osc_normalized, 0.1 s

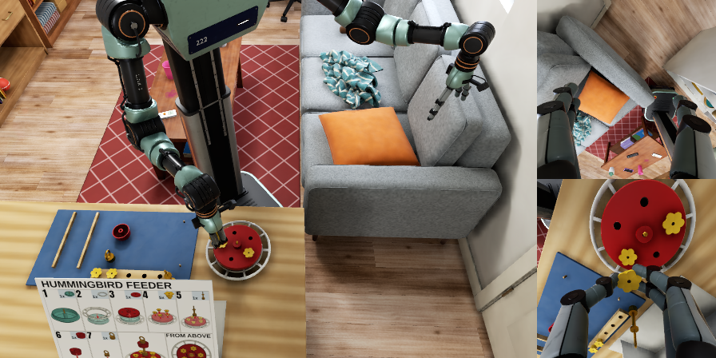R 448 -309 114, 0 0 -100, 100 -6 0, 14, tips 0 -15 144, 12 16 146, -12 16 146. L 599 488 273, 0 0 -100, 0 -100 0, 126, tips 0 75 145, 12 -74 147, -12 -74 147. Base. Camera 981 -487 1111, -48 35 -80, 61 79 -3

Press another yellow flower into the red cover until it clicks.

[0.053, 0.132, -0.021, 0.001, 0.002, 0.066, 1.00, 0.000, 0.000, 0.000, 0.000, 0.000, 0.000, 0.000, -0.008, -0.001, 0.000, 0.000, 0.000, 0.000, 0.000, 0.000, -1.00, 0.000, 0.000, 0.000, 0.000, 0.000, 0.000, 0.000, 0.000, 0.000, 0.000, 0.000, 0.000]
